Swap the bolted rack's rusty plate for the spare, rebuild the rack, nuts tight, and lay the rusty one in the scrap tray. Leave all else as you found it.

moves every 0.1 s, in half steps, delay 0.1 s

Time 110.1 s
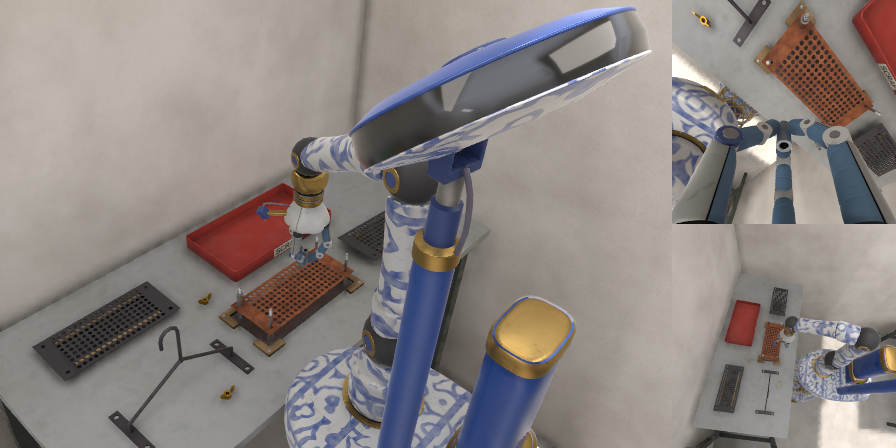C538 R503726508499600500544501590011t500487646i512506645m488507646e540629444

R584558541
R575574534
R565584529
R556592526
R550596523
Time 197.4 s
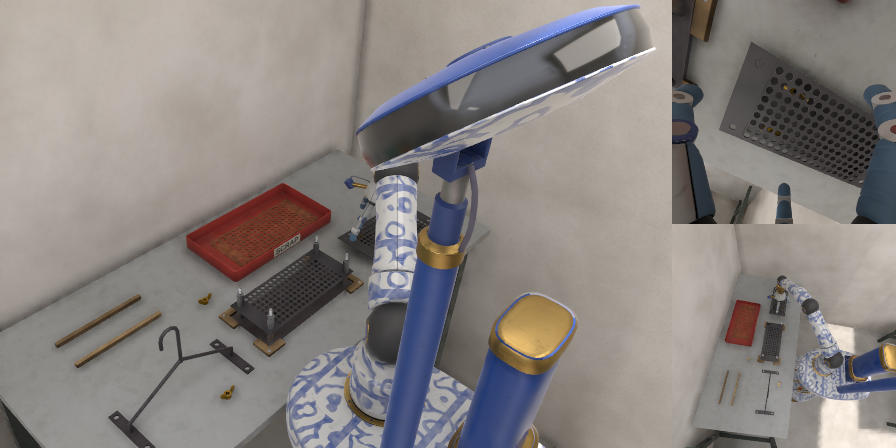C538 R547769591493599492566510575142t500404638i583548638m417548638e545678520

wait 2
R500512500
R502528500502500498500
R502542502
R502544500
R502536500
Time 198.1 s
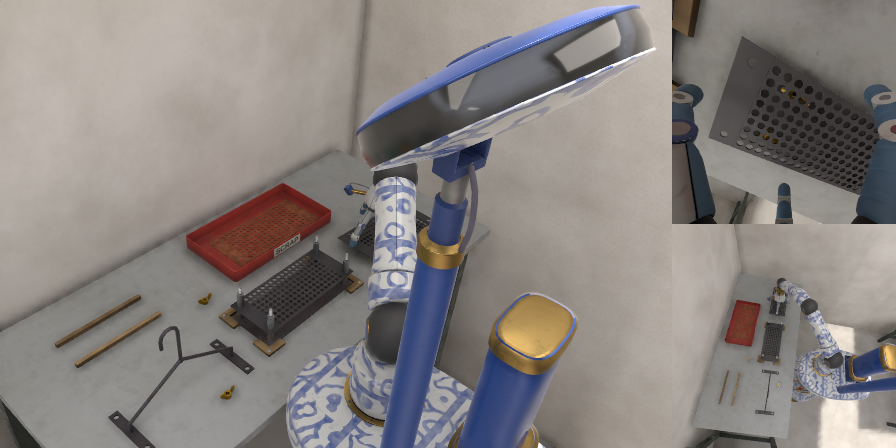C538 R547775591494600493566509575142t500404638i583548638m417548638e544680521

R500524500
R500512500
R500504500
hold
R500500500500498500500t500504503i498499502m503498503
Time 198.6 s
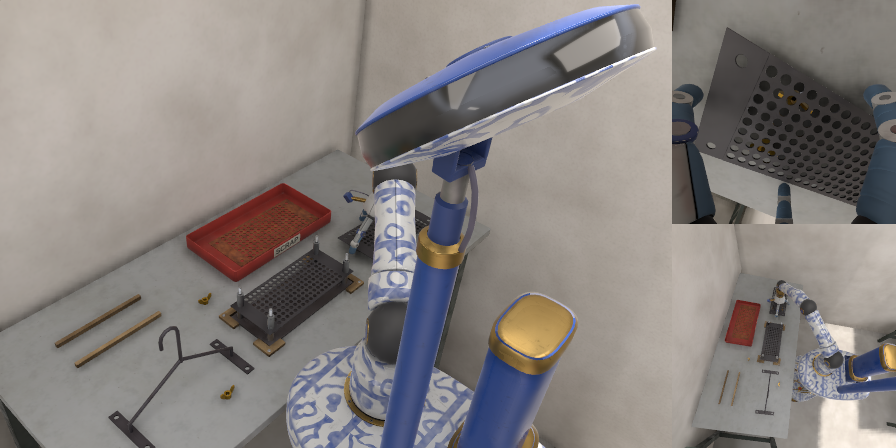C538 R547780591494600493566509575142t500404638i583548638m417548638e544683522

Rt500506504i496498503m505497504
Rt500506504i496498503m505497504
R500498500t500505503i496498503m506496504
Rt500499499i496498503m505497504
Ri496498503m505497503
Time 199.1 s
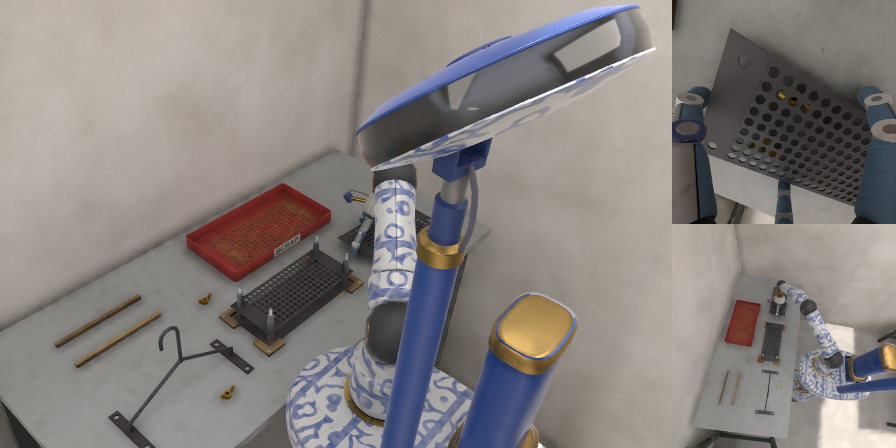C538 R547780591494600493565509575142t500410642i578545642m423544643e544683522

Ri496498503m505497503
Ri496497503m506496502
Ri498499501m501500500
Rt500504502i495497502m505498502
Rt500508504i489494504m510495504
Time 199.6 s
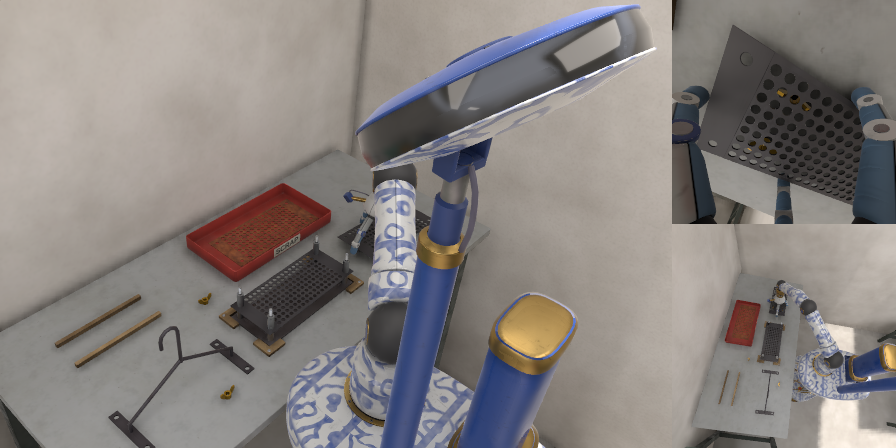C538 R547780591494600493565509575142t500408641i575543644m427542645e545683522

Rt500512505i484491506m517491506
Ri484492506
Rm517493505
Rt500505502i483495505m517494505
Rt500503501i482495505
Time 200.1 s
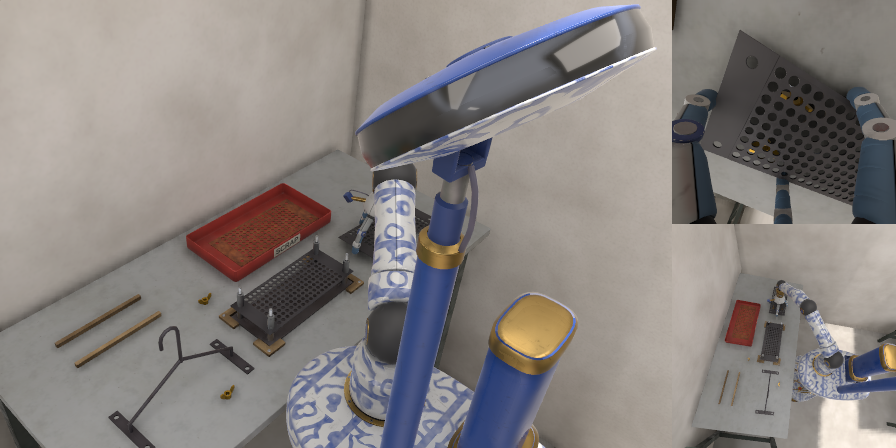C538 R547779591494600493565509575142t500416644i574540645m429538646e544683522

Rm517495505
Ri483496505m517496505
Ri483497505m517497505
Rm518496505
Rm518496505
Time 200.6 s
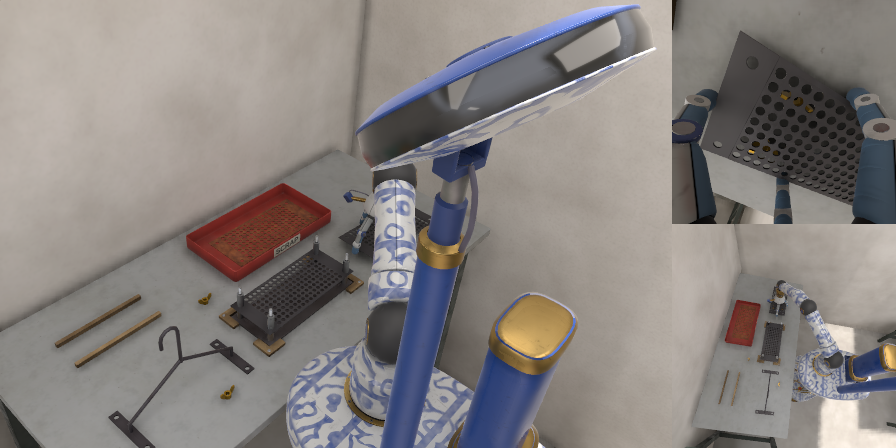C538 R547780591494600493565509575142t500416644i573540645m429539646e544683522

Rt500504502i480495506m522495506
R496500496t500512504i469489507m533489506
R491498489t500515504i464486507m537487506
R491498489i462486507m537487506
Ri461487506m538488505
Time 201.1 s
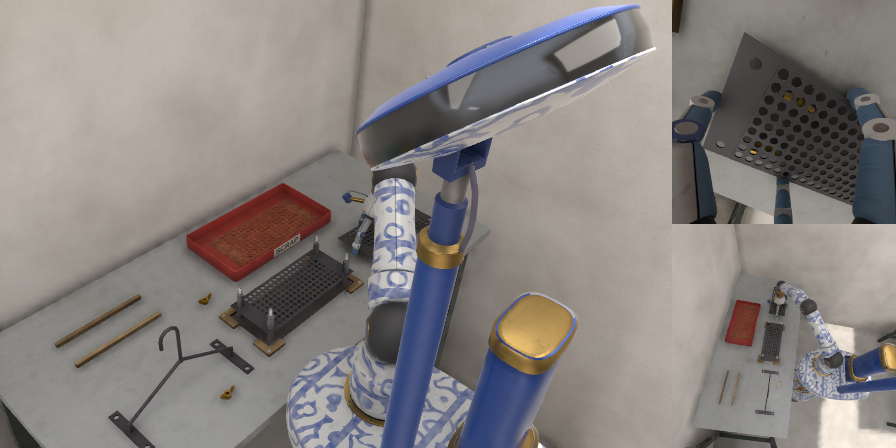C538 R546779590494600493565509575142t500420646i573540645m430538647e544682521

Ri462488507
Rt500510503i463489507m537489506
Rt500511503i456486506m543486505
R496500496t500519504i445479503m554480502e504496498
R491500491t500520504i443479503m556479501e502490496
R491500491
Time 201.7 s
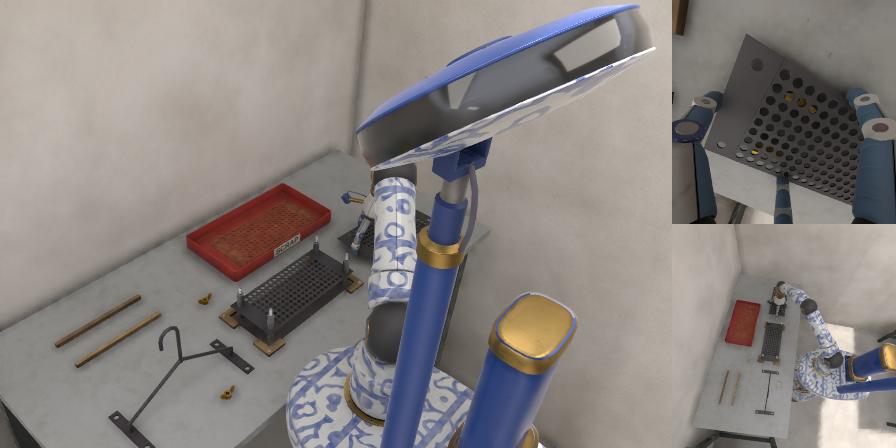C538 R545779589494600493565509575142t500423647i572539646m430537647e544681521

R494500495t500517503i446482504m553483502
Rt500516503m554484502
Rt500515503i445482504
Rt500514503
R500498500i444483503m555484501
R500496500t500513502
R500494500m556485501
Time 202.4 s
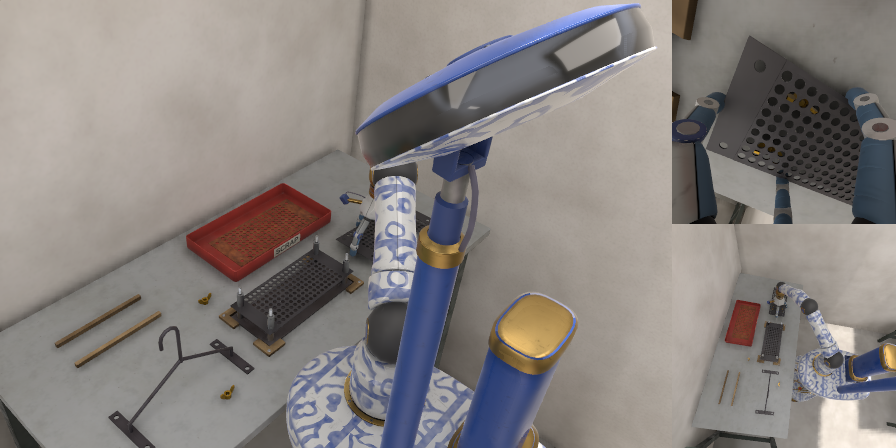C538 R544779588494600493565509575142t500424647i572539646m431537647e544679520

R500490500t500512502i443484503
R500488500
R500488500t500511502m556486501
R500490500t500510502i442484502m557486501
R502492500
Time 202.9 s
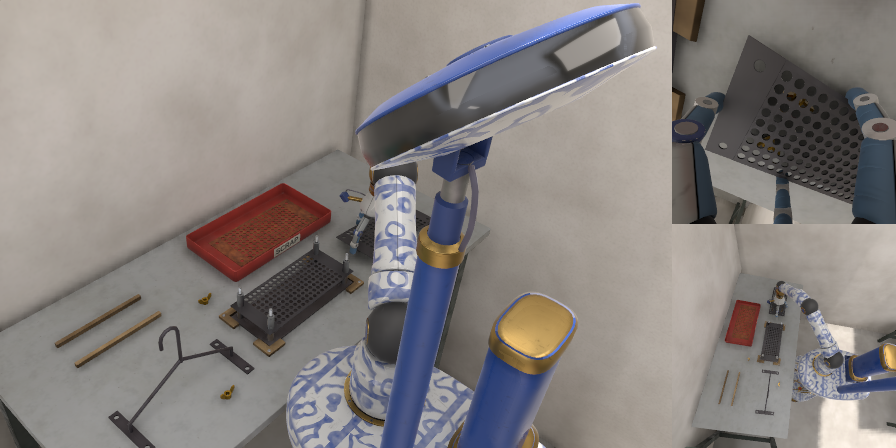C538 R544777588494600493565510575142t500424646i572539646m431537647e544678520

R502492500t500509502i441485502m557487501
Rm558487501
Rt500508502
Rm558488501
R500500500502500498500t500507502i440486502
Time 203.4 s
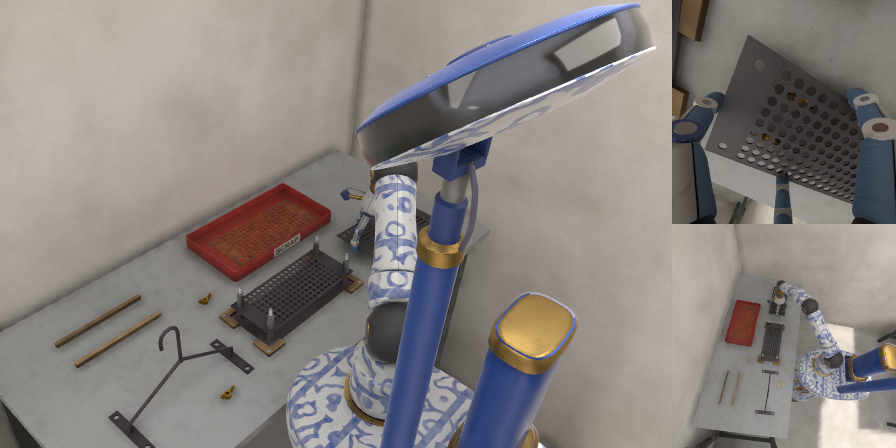C538 R545776588494600493565510575142t500423646i572539646m431537647e544678520

Rm559488501
Rt500506502
Ri439486502
R500496500t500506501m559488500
R498482500
R494464497
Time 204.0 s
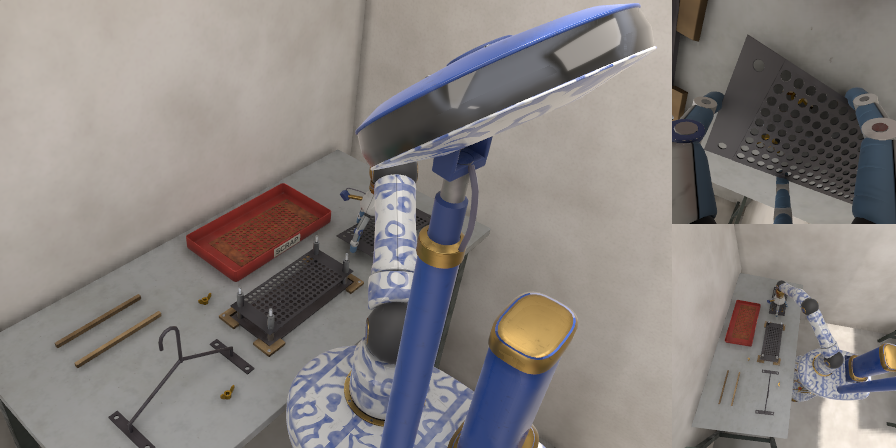C538 R544776588494600493565509575142t500422646i572539646m431537647e544678520

R479450488
R462444478
R443442466502500498500
R432446456
R427452448502500498500t500505501
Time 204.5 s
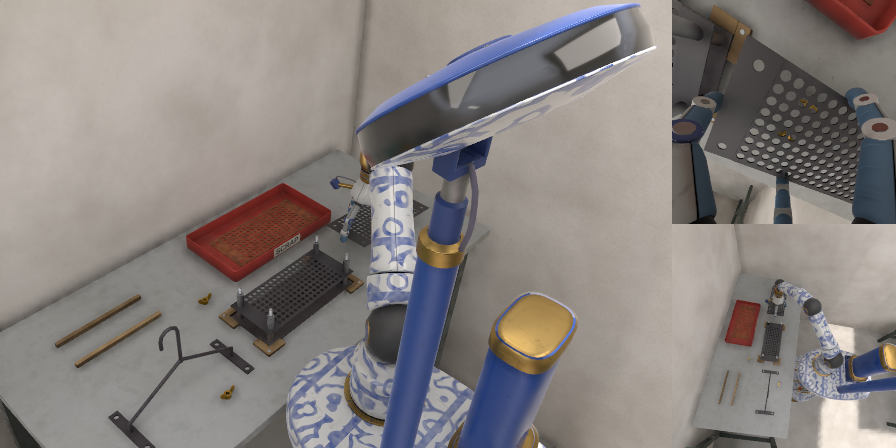C538 R535763583495600495565508575142t500422646i572539646m431537647e540667514

R428460442502500498500
R428464438
R428468436502498498500
R429472432502498498500
R431476430502500498500i438487501m560488500
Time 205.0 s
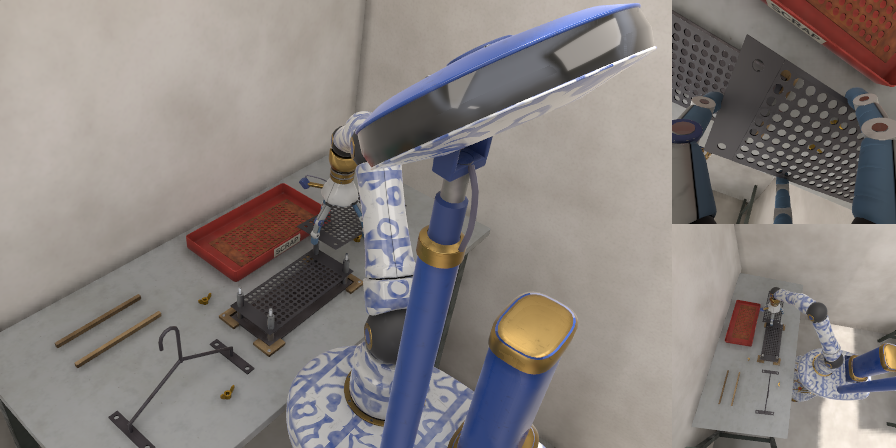C538 R516753567496600497565505576142t500422645i572539646m431537647e530652500

R433478428502500498500
R434480424502498498500
R438484423502498498500
R440488419502500498500t501505502
R442494419502500498500t501505502
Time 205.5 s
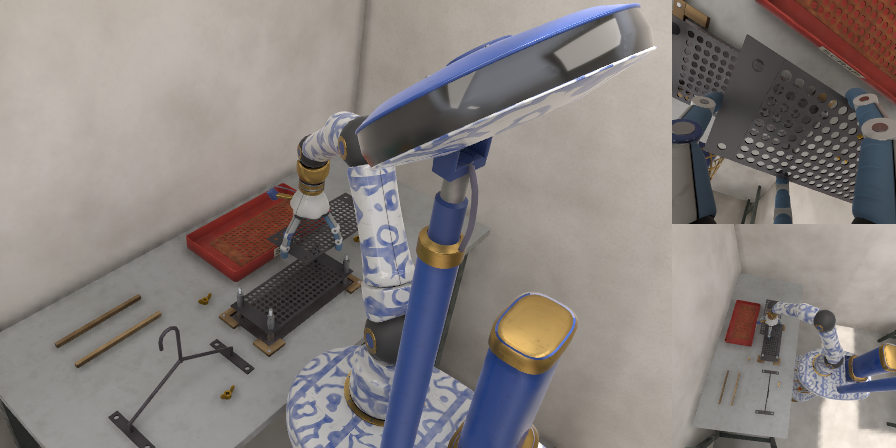C538 R499749547497600500565502576142t500422645i572539646m431537647e524642485

R445498418t501505502
R449504416502500500500
R451510412502498498500t501505501i438486501
R460518421t501505501
R471526434t501505501
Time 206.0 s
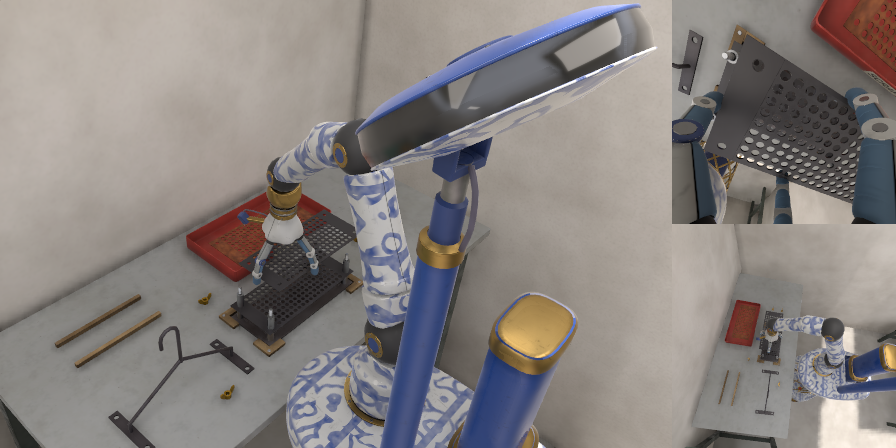C538 R485750524499600502564499577142t500422646i572539646m431537647e522636472

R483532456500500500500e494502497
R491532475t501505502
R497522490t501505502
hold
Rt501505501
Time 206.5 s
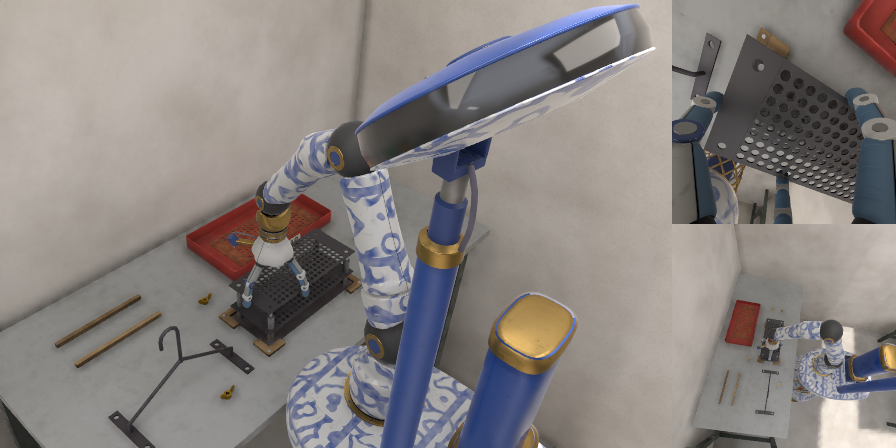C538 R482757516499600502564499577142t500422646i572539646m431537647e519637471

Rt501505501
Rt501505501
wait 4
R502502500
R504506500502500500500
R504508500
R502508500
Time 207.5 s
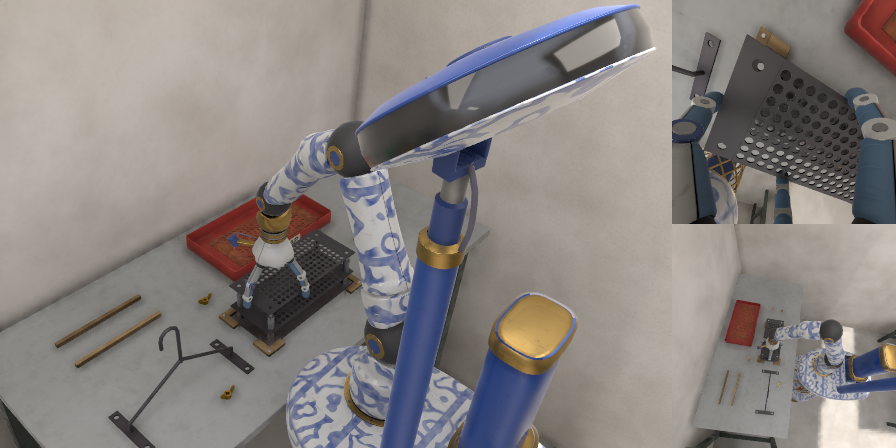C538 R482758516498600502564499577142t500422646i572539646m431537647e519637471

R500508500
R500508500
hold
hold
R500500500
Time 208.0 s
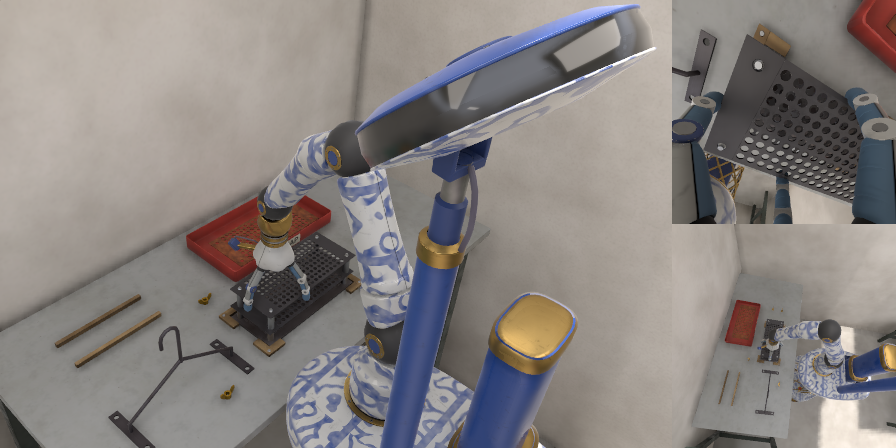C538 R483760516498600502564499577142t500422646i572539646m431537647e518638472

hold
R500500500
R500508500
R500518500
R500516500
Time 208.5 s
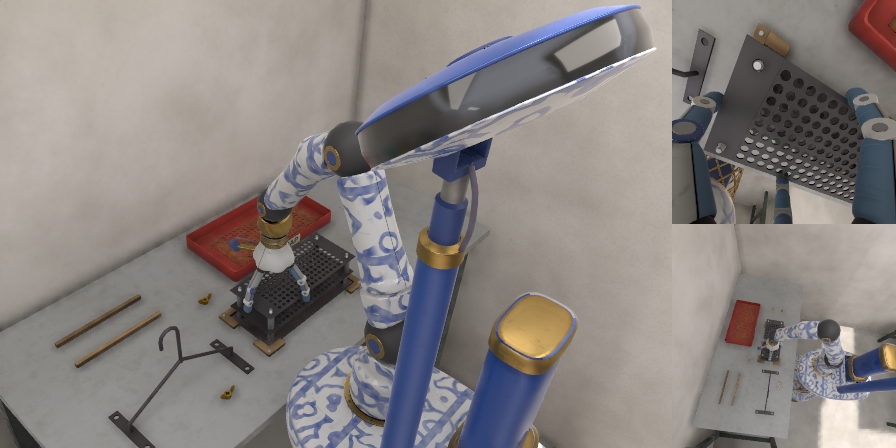C538 R483762516498600502564499577142t500422646i572539646m431537647e518638473

R500510500
R502504500
R502502500
hold
R500500500
hold
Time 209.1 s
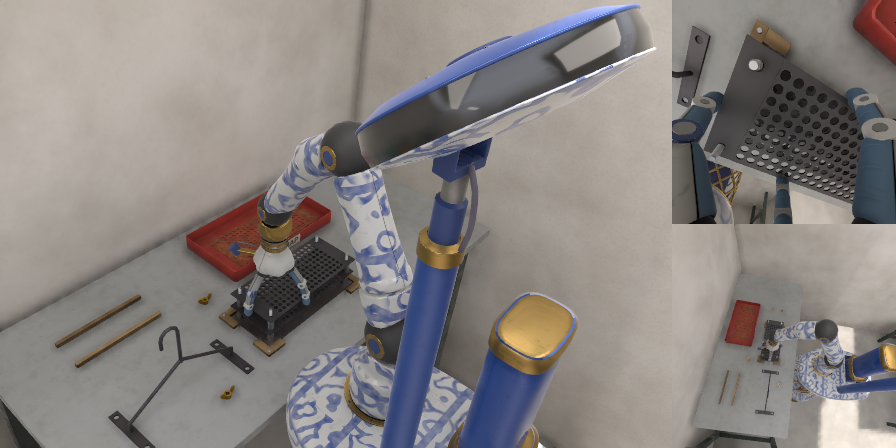C538 R483764516499600502564499577142t500422646i572539646m431537647e517639474

hold
Rt500503501i468492506m531492505
R500502500t500499500i500500501m500500501
Ri501501500m499501500
Rt500499500
R500500500t500498500i500501500m500501500
Rt500497500i501501499m500501499
Rt500491497i505505496m494506496
Rt500489495i507508493m490509492
Rt500492496i505505496m492507494
Ri501502499m498503498
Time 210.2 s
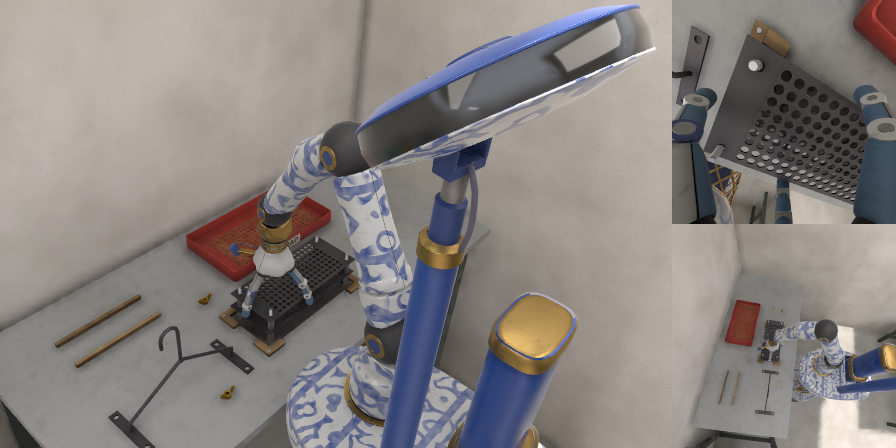C538 R483764516499600503564499577142t500411643i579544642m423543643e516639474

Rm501500500
hold
hold
Ri499500500
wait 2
R500478500
R500456498500498500500t500504502i499499501m501500501
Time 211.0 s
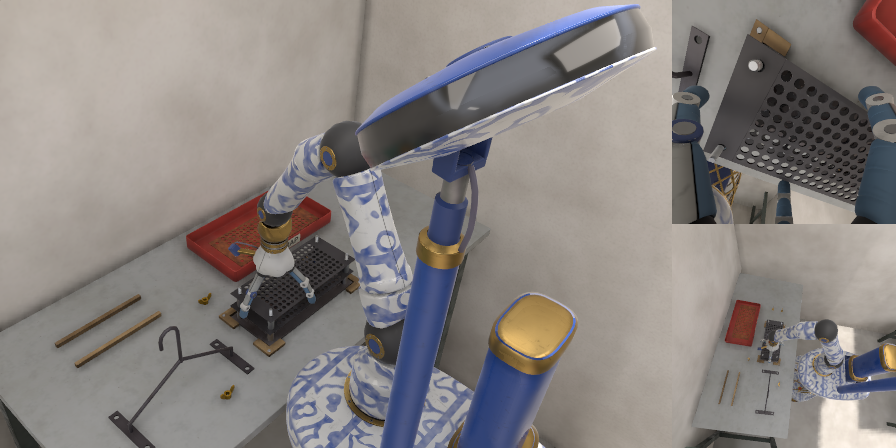C538 R483764516499600503564499577142t500408641i579546640m421546640e516639474

R499436490500490500500t500509506i494496505m505497505
R496428479498478500500t500512505i491494506m509495506
R490434463498462500500t500510503i490494505m511493505
R486446446500450498500t500508501i489494502m512493502
R481456438500442498500t500503500i491495501m509494501
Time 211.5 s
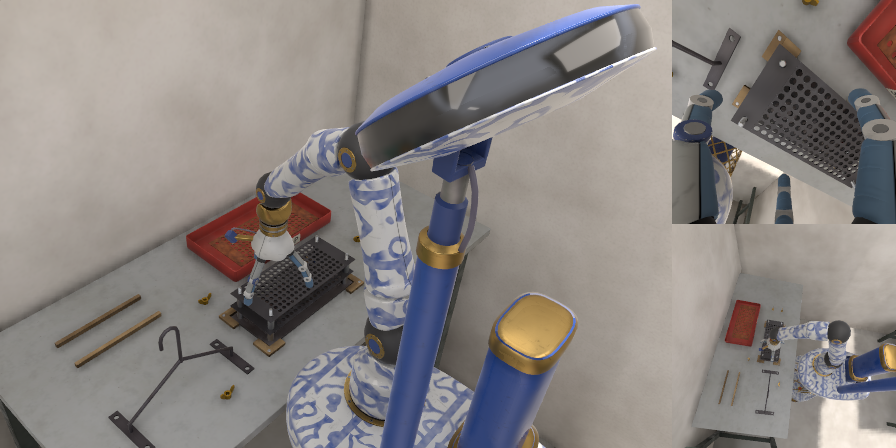C538 R482749512498600502551499586142t500420646i571541646m429542646e524633464

R477462437498436500500t500502500i490494500m510494500
R474468439496434500500t500503500i490494500m510494500
R474472443498434498500t500508500i490494500m510494500
R472474447498434498500t500510500i490494500m511494500
R469476448498434500500t500510500i490494500m511494500
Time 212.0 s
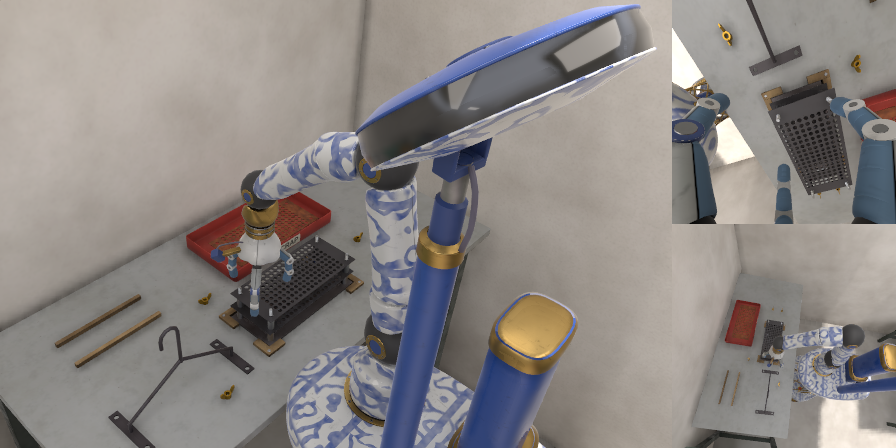C538 R476739495498600501496499600117t500428647i555532647m445532647e530630454

R469480448498434500500t500509500i490494500m511494500
R469480450498434500500t500509500i490494500m510494500
R467480452500434500500t500509500i490494500m510494500
R465482452500434500500t500509500i489494500m510494500
R463482452500434500500t500510500i489494500m510494500
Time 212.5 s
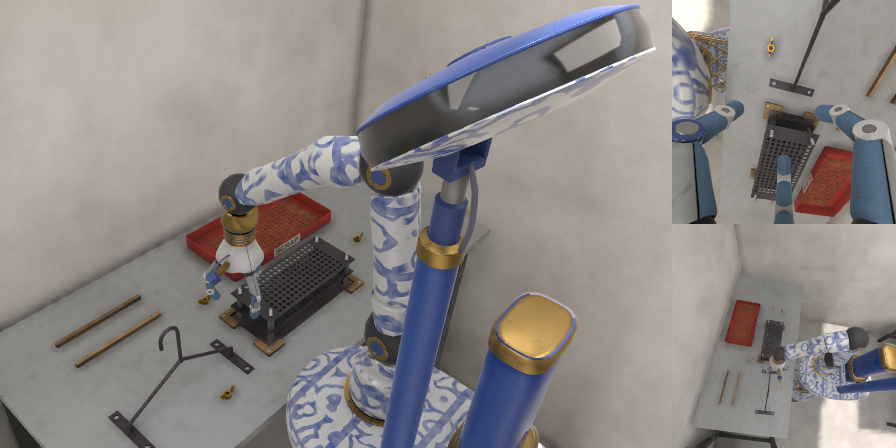C538 R468733482498600500439499579083t500443647i540523647m461523647e531630450

R461484452498434498500t500509500i489494500m510494500
R457484451498434498500t500511500i489494500m511494500
R455484451500434500500t500512500i490494500m510494500
R451486450500434500500t500512500i495497500m505497500
R447486450500434500500t500512500i496498500m504498500
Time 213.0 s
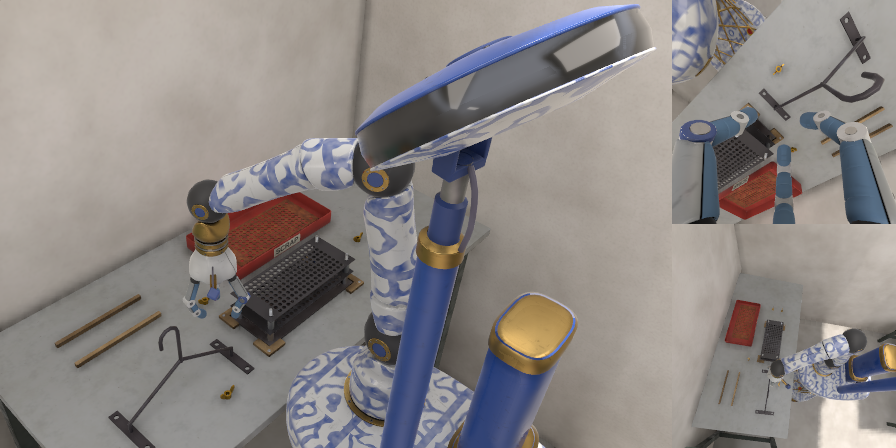C538 R457729469500600499404500529048t500460647i524514647m476514647e528630450

R439488451500438500500t500513500
R439488453500444500500t500503499i494497498m506497498
R444490462500456500500t500511495i483490492m517490492
R455494473498470502500t500502500i499499500m501499500
R475498485498486502500t500509498i493496497m506496497
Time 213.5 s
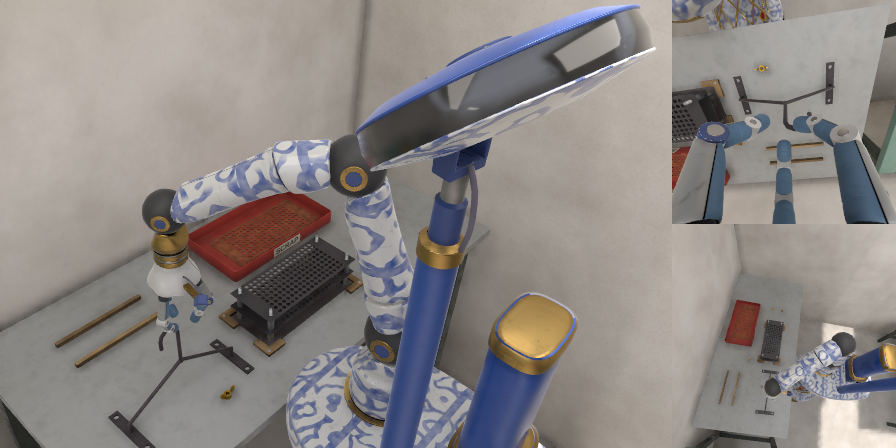C538 R442725456501600500403501476023t500475645i515509644m486509644e517633453

Rt500499503i509505504m491505504
Rt500498502
R500500500
Rt500499500
Ri501501500
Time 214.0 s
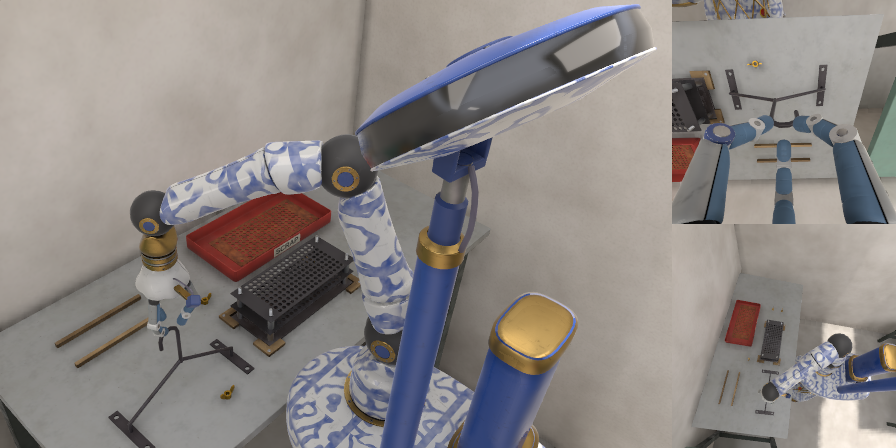C538 R439725454500600499405500470028t500477647i519511647m481511646e515634454

hold
hold
R498520498
R498542496t500503500i497498500m503499500
R498548496t500505500i496497500m505497500
R500540498t500505500i496497500
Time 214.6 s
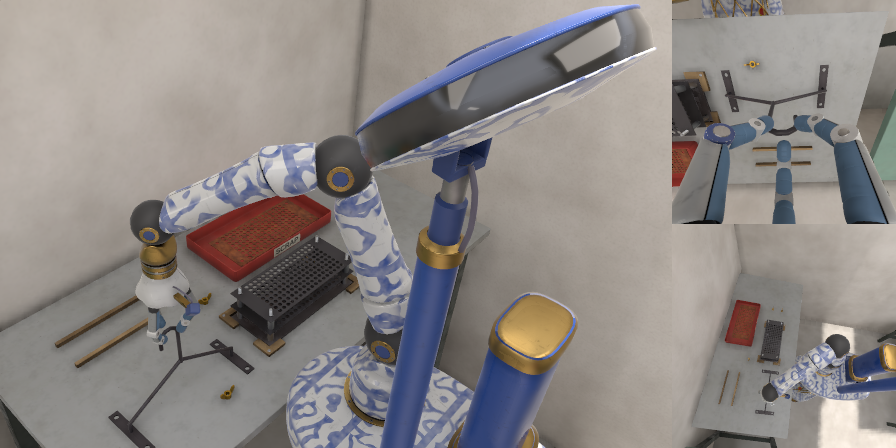C538 R438731454500600499404500471026t500479647i519511647m482511647e513635455

R502524500t500505500i495497500m505497500
Rt500505500i495498500m505497500
R500500500t500501500i497499499m503498499
Rt500505498i493496497m507496497
Rt500504500i496497500m504498500
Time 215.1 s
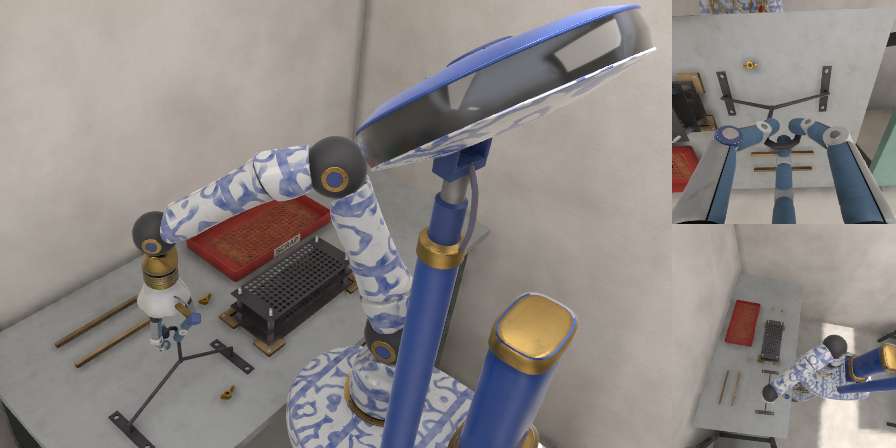C538 R438735454500600499404500470012t500485646i512507646m488507646e511636456

Ri497498501
Rt500503501i498499501m502499501
Rt500504500i496498500m504498500
Rt500505500i495498500m504497500
Rt500505500i496498500m504498500
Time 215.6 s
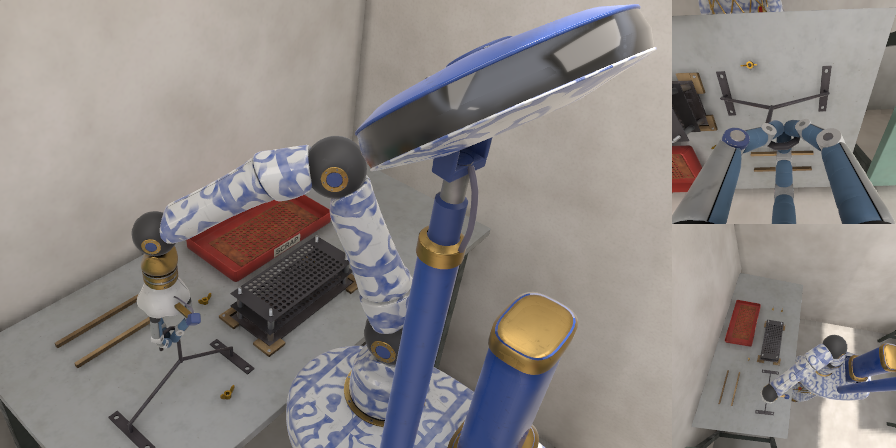C538 R438735454500600499404500470001t500491647i508504647m493504647e511636456

Rt500504498i495497497m505497497
Rt500505497i493496496m507496496
Rt500505497
hold
R500498500
R500492500
R502484502
R507482507
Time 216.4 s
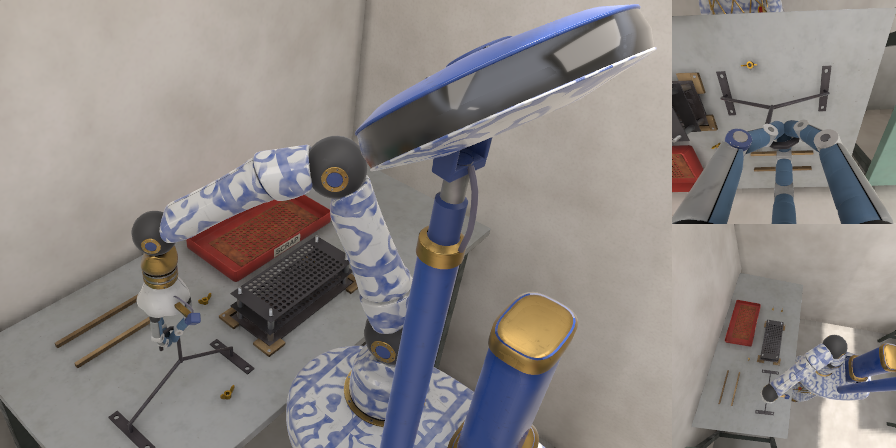C538 R438735454500600499404500470000t500493647i507503647m494504647e511636456

R513482511
R517482514t500508496i489494494m511493494
R518484516t500512494i485492491m515491490
R515484514t500513493i484491489m517490489
R511486509i484491490
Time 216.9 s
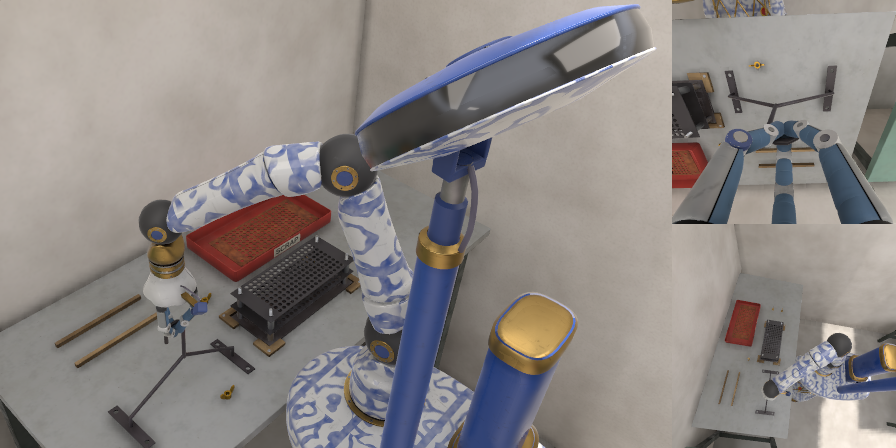C538 R442731457500600499404500470000t500493647i506503647m494504647e515634455

R506486505t500512494
R504482502
R502472502
R502460504
R505448509
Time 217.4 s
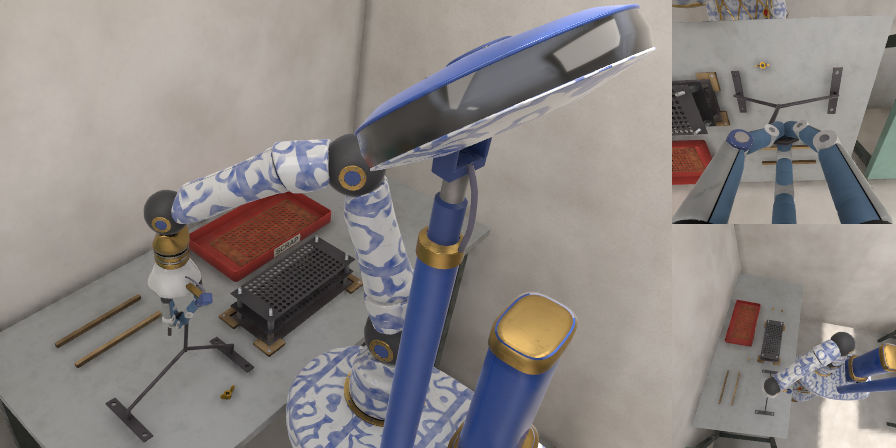C538 R443726458500600499404500470000t500494647i506503647m495503647e518633454

R513438513
R520428524
R525424533
R531424544
R540432555
